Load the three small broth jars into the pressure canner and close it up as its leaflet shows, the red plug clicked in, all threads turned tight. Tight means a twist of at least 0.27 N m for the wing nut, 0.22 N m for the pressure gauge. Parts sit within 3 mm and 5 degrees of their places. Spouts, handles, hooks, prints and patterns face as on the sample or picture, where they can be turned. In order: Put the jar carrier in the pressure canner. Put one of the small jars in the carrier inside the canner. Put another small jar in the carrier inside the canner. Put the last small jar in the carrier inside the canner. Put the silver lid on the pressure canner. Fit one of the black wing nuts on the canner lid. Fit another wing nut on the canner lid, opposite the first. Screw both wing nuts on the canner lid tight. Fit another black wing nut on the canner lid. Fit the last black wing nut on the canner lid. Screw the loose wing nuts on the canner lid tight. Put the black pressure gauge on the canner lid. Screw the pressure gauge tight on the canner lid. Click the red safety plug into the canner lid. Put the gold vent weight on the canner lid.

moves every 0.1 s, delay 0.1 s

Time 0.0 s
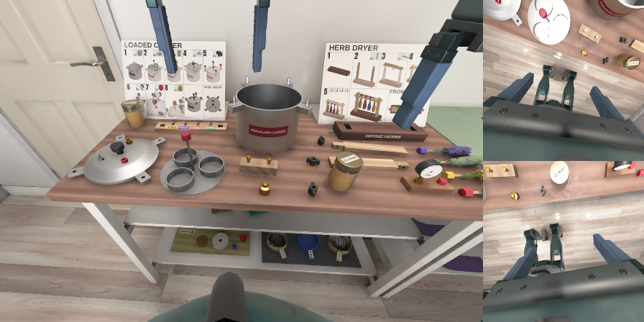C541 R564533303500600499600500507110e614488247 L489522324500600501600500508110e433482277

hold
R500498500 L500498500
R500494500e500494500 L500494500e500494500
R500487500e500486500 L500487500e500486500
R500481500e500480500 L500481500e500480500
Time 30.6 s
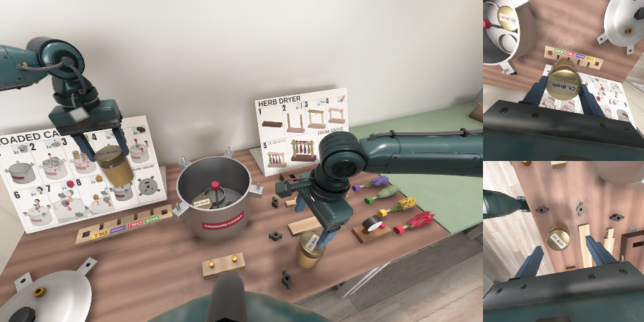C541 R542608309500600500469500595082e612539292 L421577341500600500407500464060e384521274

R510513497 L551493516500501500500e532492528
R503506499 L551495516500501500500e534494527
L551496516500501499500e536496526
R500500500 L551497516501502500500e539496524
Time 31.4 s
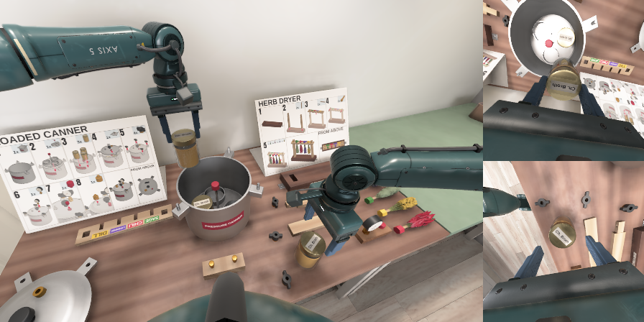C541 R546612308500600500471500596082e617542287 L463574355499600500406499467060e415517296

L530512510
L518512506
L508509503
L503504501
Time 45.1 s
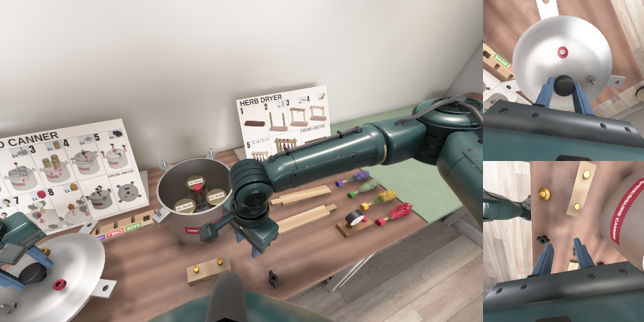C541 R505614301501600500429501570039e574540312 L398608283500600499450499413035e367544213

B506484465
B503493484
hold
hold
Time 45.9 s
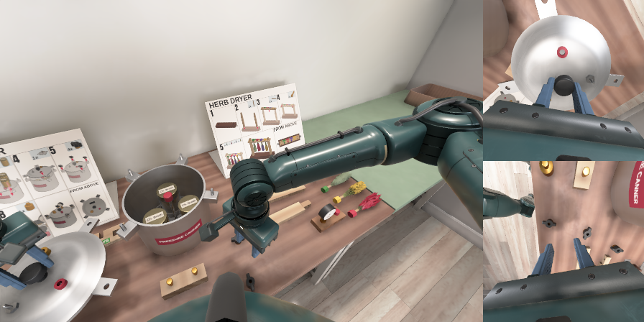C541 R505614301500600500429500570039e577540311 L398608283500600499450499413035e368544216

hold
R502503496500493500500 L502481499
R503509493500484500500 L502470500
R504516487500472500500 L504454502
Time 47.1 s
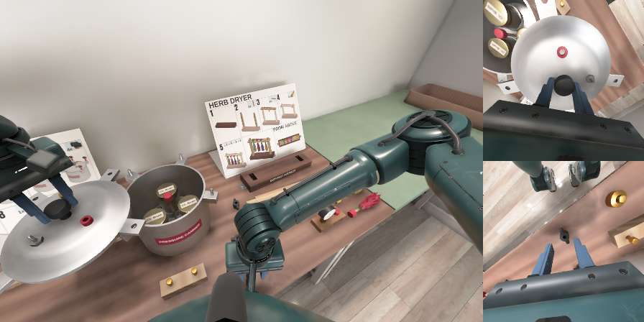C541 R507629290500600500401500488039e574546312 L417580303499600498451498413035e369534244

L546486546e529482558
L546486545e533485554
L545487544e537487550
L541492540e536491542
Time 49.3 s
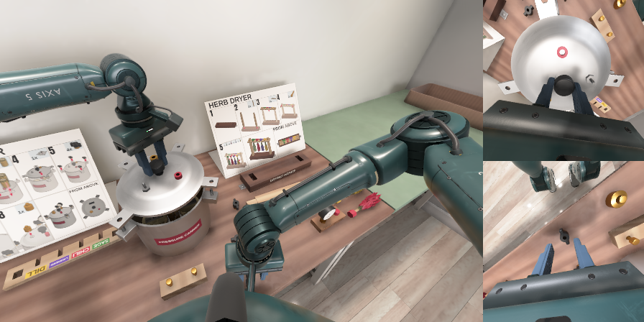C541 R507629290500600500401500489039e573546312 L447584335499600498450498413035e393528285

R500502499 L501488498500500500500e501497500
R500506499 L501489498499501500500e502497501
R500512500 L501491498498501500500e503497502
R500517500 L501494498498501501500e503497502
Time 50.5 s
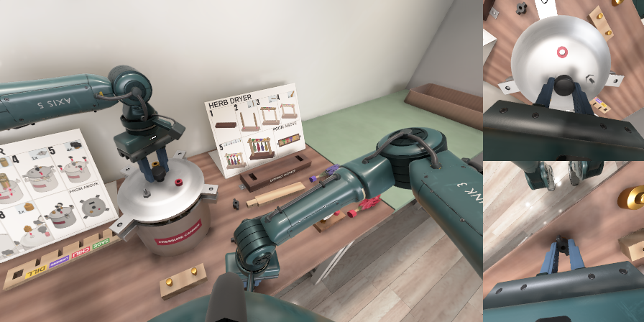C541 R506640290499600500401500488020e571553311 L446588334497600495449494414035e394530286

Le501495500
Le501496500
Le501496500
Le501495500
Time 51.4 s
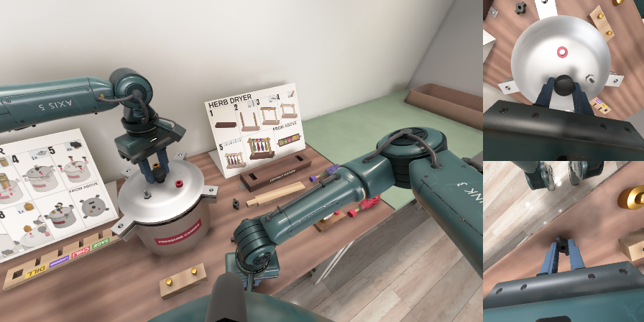C541 R506640290499600500401499488020e571553311 L446590334497600495449494414035e394531286

L502494500e502497501
L502493499500500500515e501496500
L502499499e501496500
hold
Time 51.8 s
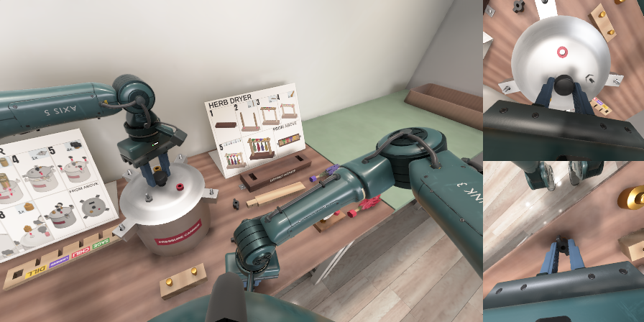C541 R506640290499600500401500488020e571553311 L447591335497600495449495414040e394531286

hold
hold
hold
hold
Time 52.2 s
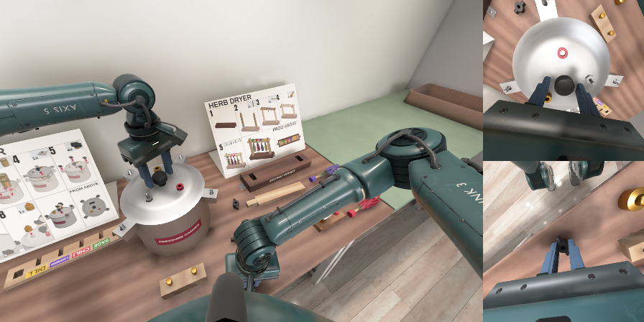C541 R506640290499600501401500488019e571554312 L447592335497600495449494414050e394531287

hold
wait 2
L499501501
L499503501
hold
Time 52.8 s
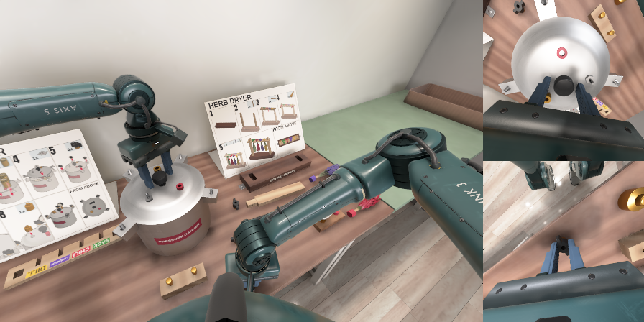C541 R506640291499600501401500488019e571554312 L446593335497600495449494414050e394531287

hold
hold
L500492501
L501482501500502500500
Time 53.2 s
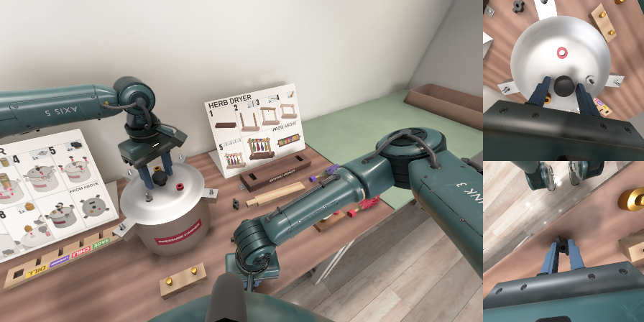C541 R506640291499600501401500488019e571554312 L446593335497600495449494414050e394531287

L506469502501508499500
L512463504501516499500
L521466507500528499500
L528477510500538498505
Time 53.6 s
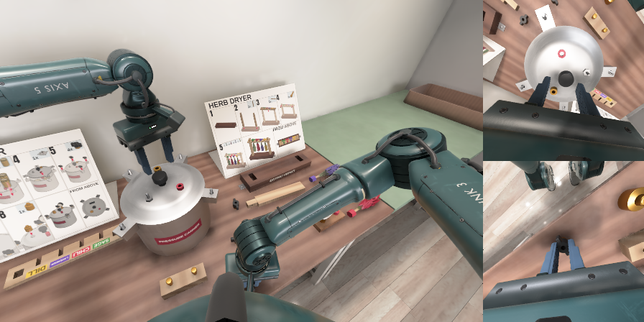C541 R506640291500600501401500488019e571554312 L450580336497600496435495424050e396527287

L533491512500545498500
L535504512500548498500
L536516511500549498500
L536524512500549497500
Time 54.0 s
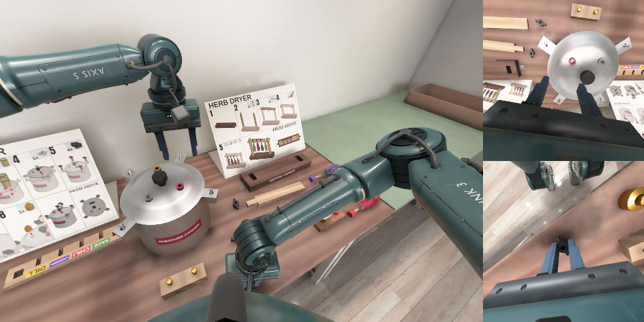C541 R506640291499600501401500488019e571554312 L463578341498600498402497479055e406526294

L536533512500549498500e529516515
L535539512500548498500e529518513
L534545511501547498500
L532548510501544498500
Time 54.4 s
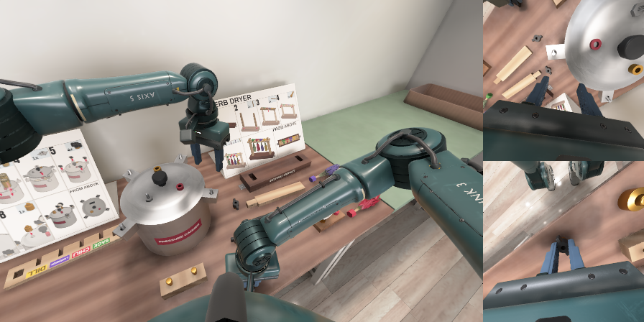C541 R506640290499600501401499488019e571554312 L478592346499600498412500547055e419533301

L530552509501541498500
L527553509501538499500
L520552507501529499500
L514549504500520499500
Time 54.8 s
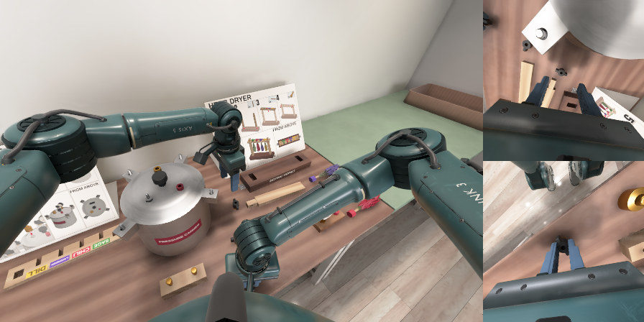C541 R506640290499600500401500488019e571554312 L490613350499600499452500588055e432545305

L507538503500510499500
L503525501501504499500
L500512501501501500500
L500504500
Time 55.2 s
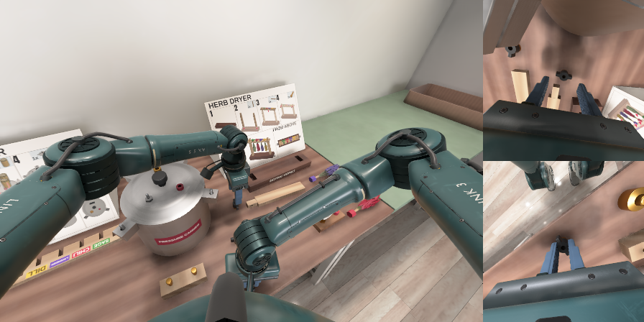C541 R506640290499600501401500488019e571554312 L493628351500600500464501593055e438554305

hold
hold
L500504501
L501509502
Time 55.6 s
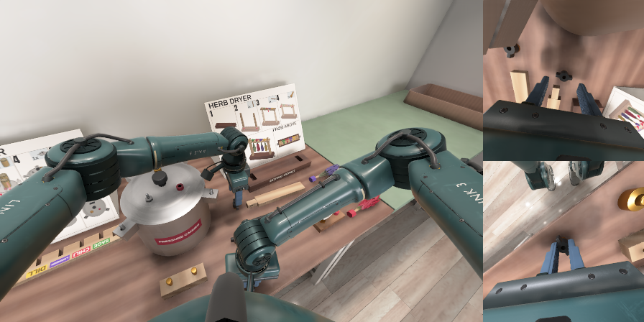C541 R506640291499600501401500488019e571554312 L493628351500600500464500593055e438555305

L502516502
L502519502
L501521501
L501519501500501500460
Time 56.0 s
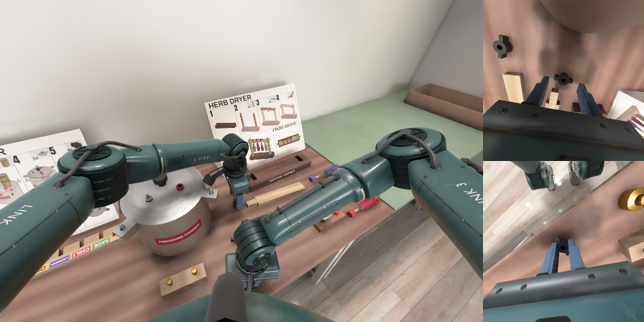C541 R506640290499600501401500488019e571554312 L494635352500600500464500593055e441558304

L500514500500501500460
L500509500500500499460
L500505500500500499460
L500503500500500500490
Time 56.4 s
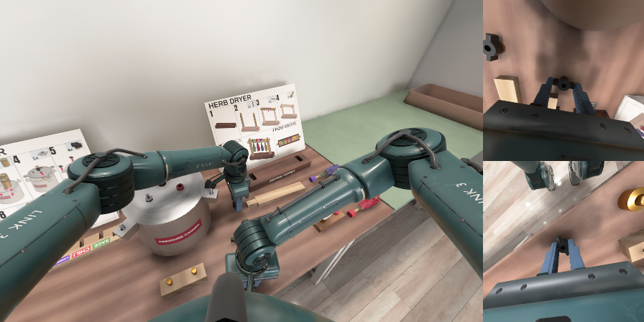C541 R506641291499600501401500488019e571554312 L494640352501600500465501594039e443561303

L500504500500500500490
L500503500500500500490
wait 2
L500495500
L500485500
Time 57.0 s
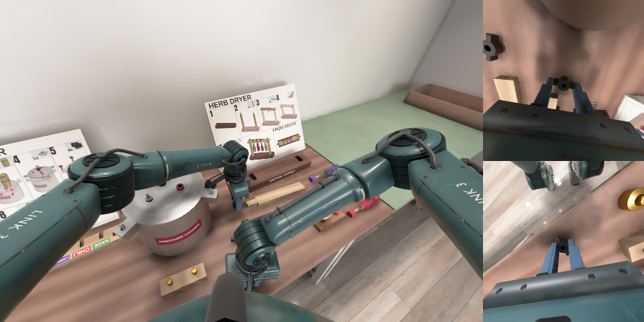C541 R506641291499600501401500488019e571554312 L494639352500600500465500594038e443561303

L499468501500499500500
L497454500500497500500
L493446500500495500500
R501500501 L488444500500492500500
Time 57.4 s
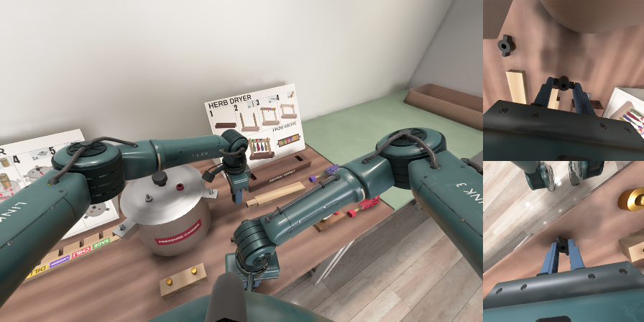C541 R506640290499600501401499488019e571554312 L493628352500600500463500593038e439555305

R500494501500501500500 L482445500499486500500
R498485503500503500500 L476447499499481501500
R494470507500506500500 L469452498499476501500
R491459512500510500500 L463456498500471500500
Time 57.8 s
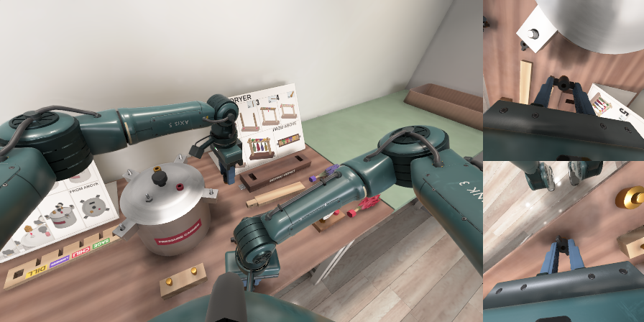C541 R506638291499600500401499490019e571552312 L486605352500600500446500584038e429542304

R486455519500516500500 L457462498500466500500
R481456525500521500500 L453466498499463500500
R477458530499524500500 L448471497499459500500
R475460532500526500500 L446478497500457501500e463485480
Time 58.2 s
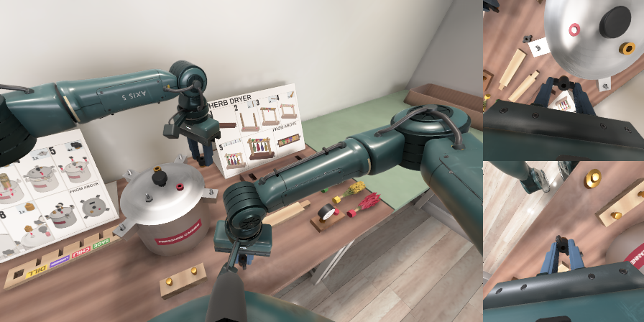C541 R500620298499600501401499512019e571543313 L469587350501600500414501550038e414533299

R474461533500528500500 L444486497500455501500
R474461534500528500500e479480501 L442492497499454501500
R474461534500528500500e477480500 L441500497499453500500
R474463533501528500500e476482499 L443507497500454500500
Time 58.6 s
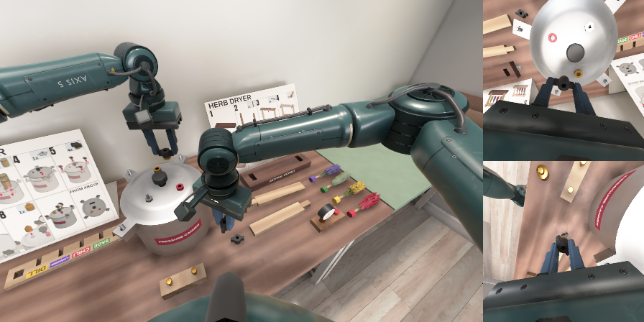C541 R489603312500600500413500549019e563535313 L446581348500600501401501488038e399529290

R477471531501526500500e477486498 L449515497500460501500
R480481527501522501500 L458520497500467501500
R486493520500516500500 L472520499500477500500
R491501513500510500500 L485516499500487500500
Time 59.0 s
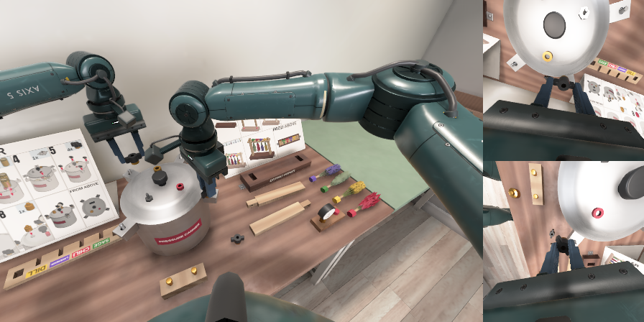C541 R479590325500600501437500578019e553529313 L424586347500600501424501435038e388532281

R496503505 L495509500500495500500
L499503500
hold
hold
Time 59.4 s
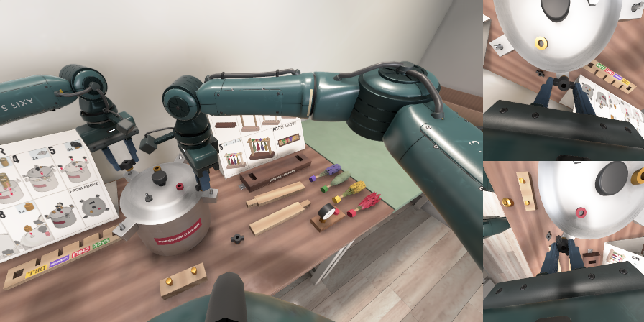C541 R477591328500600501444500583019e550530312 L420590346501600501433501426038e386534280

R500500500500501500500
hold
R501501501 L499500501
R503501503500502500500 L497500502
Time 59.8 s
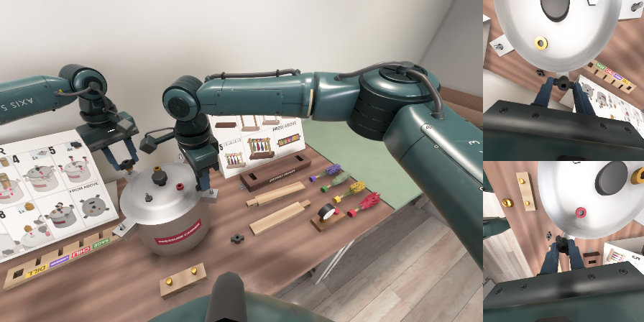C541 R477591328500600501445500583019e550530312 L420590346501600501432501426038e386534280

R506502505501504500500 L495502504
R509504506501506500500 L494503506
R509506506500506500500 L494505506
R507507505500505499500 L495507504
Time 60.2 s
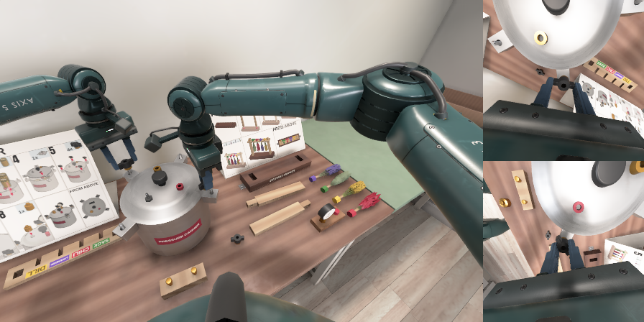C541 R479592330500600502449499586019e552530313 L418591348501600501432501426038e387534280

R503508503500503499500 L497508502
R501508501 L499508501501500500500
R500507500 L500507500
R500505500 L500505500
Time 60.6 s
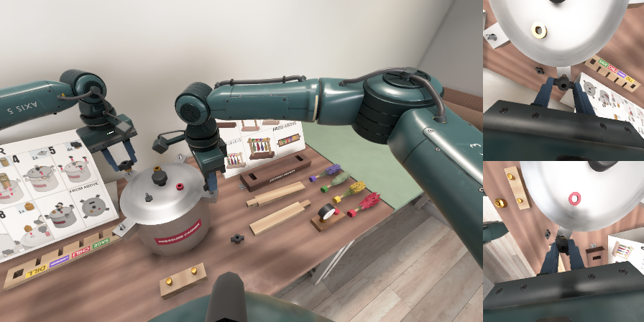C541 R481595331501600501453499589019e553532313 L417594349501600501432501426038e387535280

R500503500
hold
hold
hold
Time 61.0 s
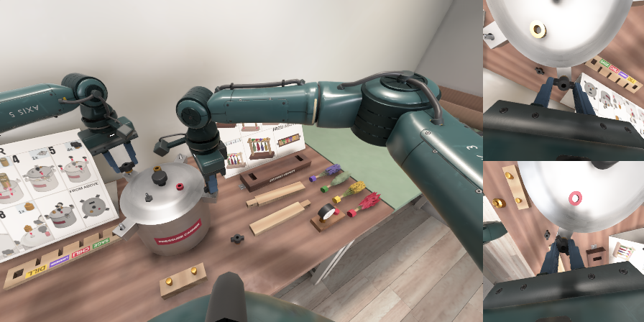C541 R481596331501600501453499588019e553533313 L417595349501600502432501426038e387536280

hold
hold
R499500501
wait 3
R500502500 L500502500
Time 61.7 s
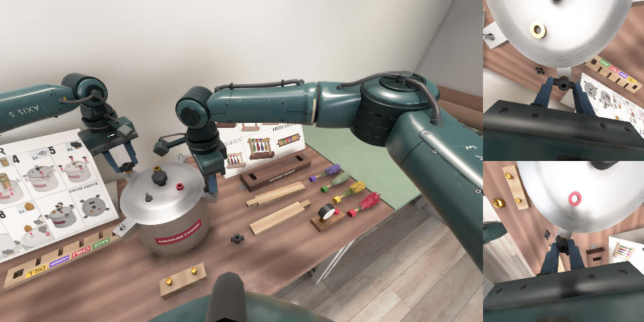C541 R481596332501600501453499588020e552533313 L417595349500600501432501426038e387536280

R500503500 L500504500
R500504500 L500505500
R500504500500501500500 L500504500500501500500
R500503500501505500500 L500503500500505500500
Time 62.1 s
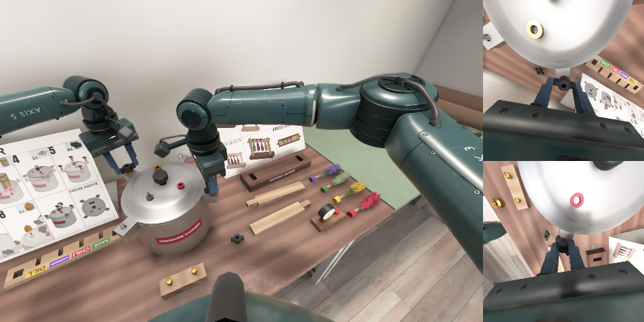C541 R481597332501600501454499589019e552533313 L417596349500600502432501426038e387536280

R499503499500512500500 L500502500500511500500
R499503500500531500500e499496499 L500502500500524500500
R499503500500549500500 L499502500500538500500
R500503500500559500500 L499502500500551500500e500500500
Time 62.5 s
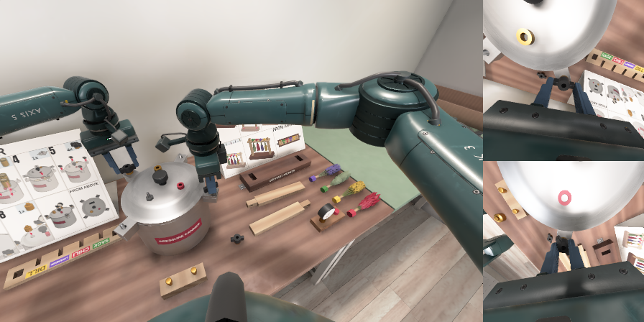C541 R481598332502600501483499598019e552533313 L417596349501600502416501445038e387537281

R500503500501561501500 L498502499500558500500
R500503501501562500500e499495499 L497502499500561500500
R500503501500562500500 L496502499500561500500
R500503501500562500500 L496502500500561500500
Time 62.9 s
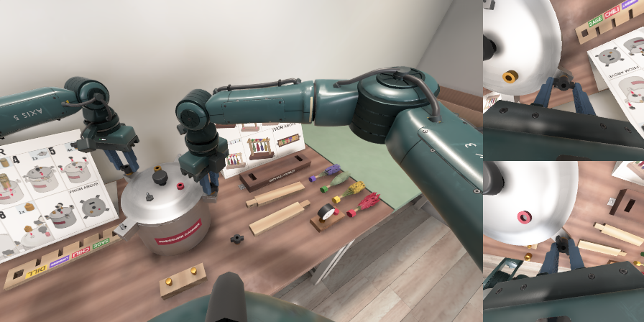C541 R480598331502600499564499577019e551531313 L417596349501600501403501524038e387537281

R501503501500562500500e501496500 L495502500499561500500e501499499
R501503501500562500500 L494502500499562500500
R501503501500562500500 L493502501500561500500
R501503501500561499500e501495499 L493502502499560500500
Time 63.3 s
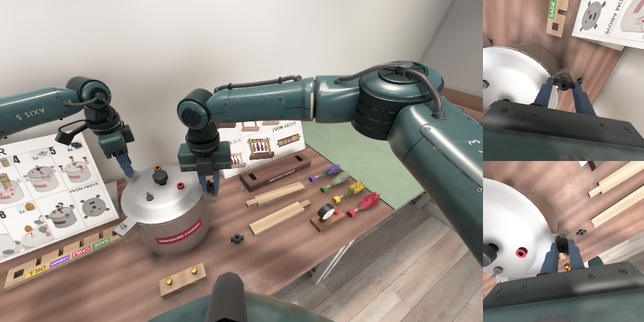C541 R480598332500600498600500500019e551529313 L418597349501600500457501590038e387537282

R502503501500563499500 L493502503499562500500
R502503501500562500500e501492499 L493502504500561500500
R502503501499558500500 L493502504500561500500
R502503501499537500500 L493502505500561501500
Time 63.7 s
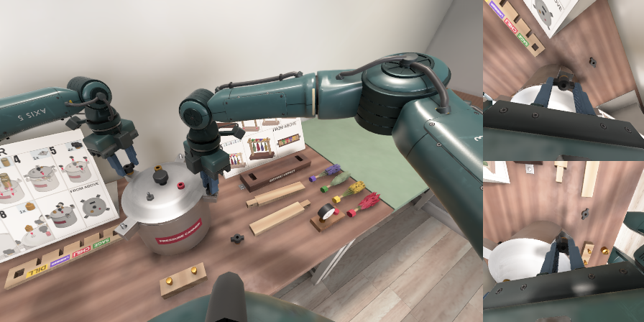C541 R480598332499600498564500423019e551527313 L418597349501600499542501591038e387538282

R502502500499516499500 L493502506501560501500
L494502507501555500500e501499501
L495502507501546500500e502497502
Re501498499 L495502507502528501500
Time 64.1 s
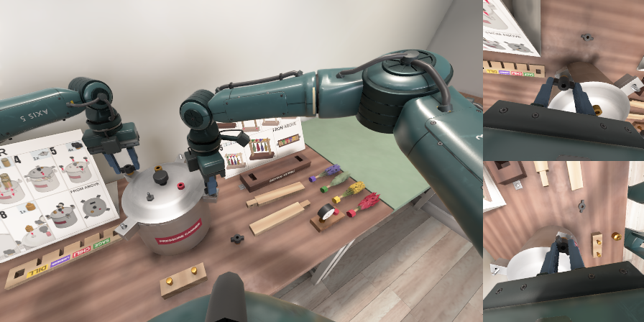C541 R480598332498600499545500411019e551526313 L417597349500600497595501531038e388539282

R503502501
hold
hold
R503503501500482499529 L497502506502479501510
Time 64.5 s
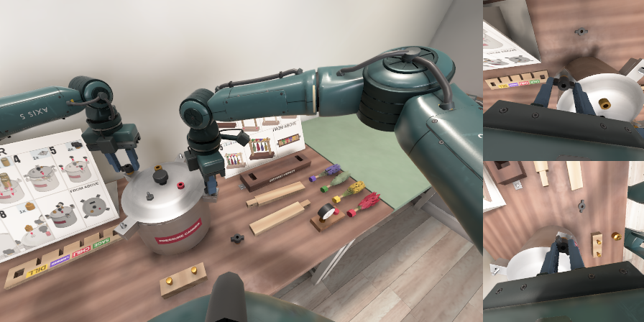C541 R480598332498600498545499411019e551525312 L417596349499600497599501515038e388538283

R503503501501463499500 L497503506503458501500
R502502501501448499500e502505501 L499503503502445501500
R500499500501443500500 L501500498501441500500
R500499500501440499500 L502499497501439500500
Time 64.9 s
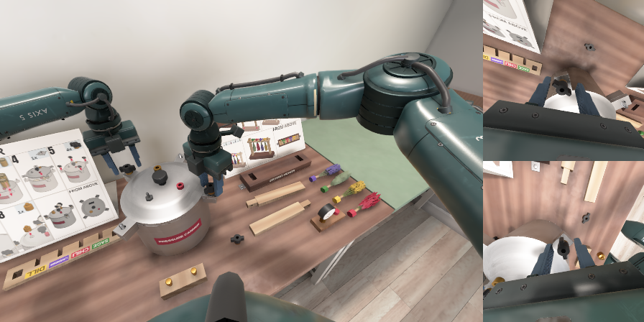C541 R481598331500600499585500448045e552527312 L417597349499600499573501568048e388538282

R500501502501440499500e499505501 L502501499501440500500
R499501502500439499500 L501501500500439500500
R500500501500439500500 L500500500500439500500
R500500500500440500500e501505501 L500500500500440500500
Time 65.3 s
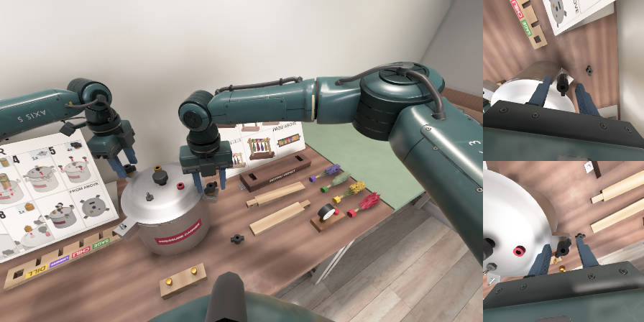C541 R481599332500600500595500532048e552530313 L418598349500600500494500600048e387538281

R500500500500439500500 L500500500500439501500
R499500500500439500500 L500500500500439501500
R499500500500440500500e501503500 L500500500500440500500
R500500500500439499500 L500500500500439500500e500497500
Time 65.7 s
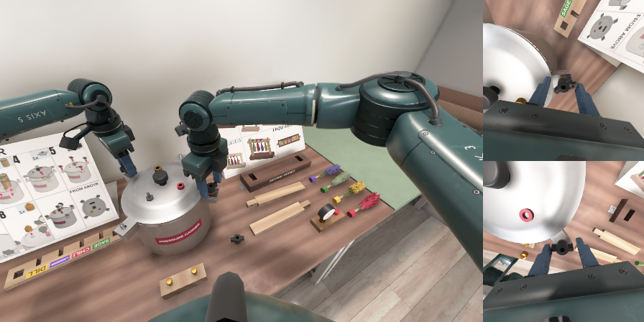C541 R481599332500600500536500593048e552533313 L418598349500600500419500559048e387538281

R499500500501438499500 L500499500500438500500
R499501500500438500500 L500499500500439500500
R500501500500439500500 L500501500500439500500
R500500500500439500500e501503500 L500501500500439501500
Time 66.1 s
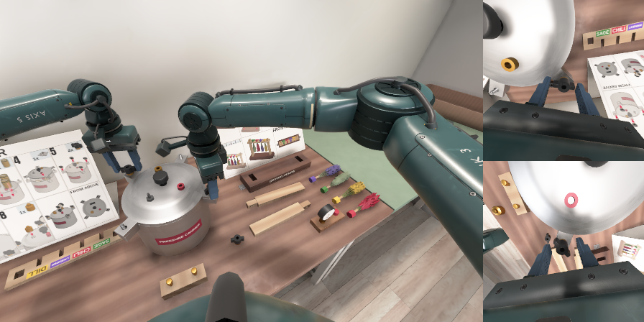C541 R480599332500600500451500587048e552534313 L417598349500600501403500475048e387538281

R499500499500439500500 L500500500500439501500e502495502
R499499500500439500500 L500500500500439500500
R500500500500440500500 L500499501500440500500
R500501500500439500500e501503500 L500501500499442500500
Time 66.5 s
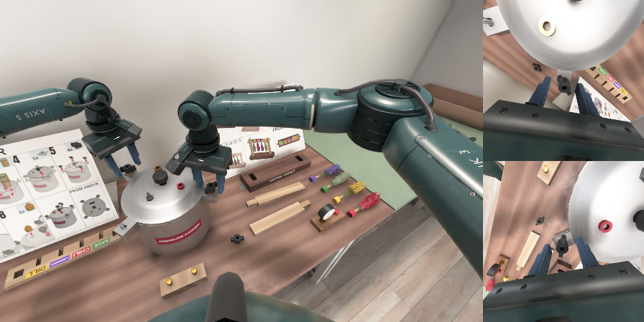C541 R480599332500600500402500518048e552535313 L417597349500600501457501410048e387536281

R500500499500440500500 L500500500500449500500
R500499499500445500500 L500500500500468500500
R501500499500454500500
R500501500500472500500 L500500500
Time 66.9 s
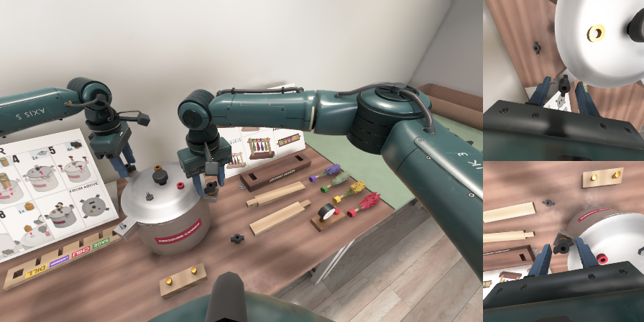C541 R480598332500600499420499440048e553537314 L418597349500600500515500401048e388536281

hold
hold
R500499500501500500500
Re499495500
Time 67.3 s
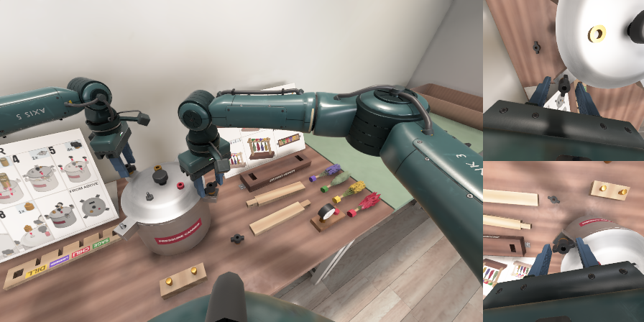C541 R480598332500600499431499428048e553538314 L417597349500600500515500401048e388536281

R500500500500500500500
hold
R500501500500500500460 L500500500500500500460
R500500500500500500460 L500500500500500500460
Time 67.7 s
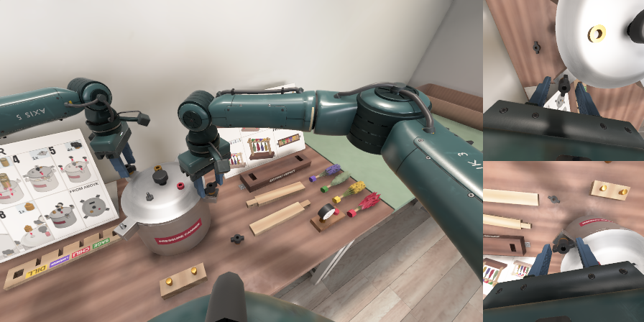C541 R480599332500600500431500428047e553537313 L417597349500600500515500401048e388536281

R500500500500500500460 L500500500500500500460
R500500500500500500490 L500500500500500500465
R500500500500500500490
R500500500500500500490
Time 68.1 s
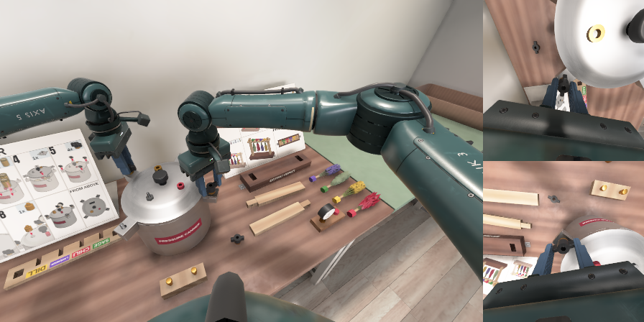C541 R480599332500600500431500428039e552537314 L417597349500600500515500401021e388536281

R500500500500503500500 L500500501500503500500
R500500500500518500500 L500500501501520500500
R500500500500536500500 L500500501501540500500
R500500501500550500500e499498500 L500500501500554500500
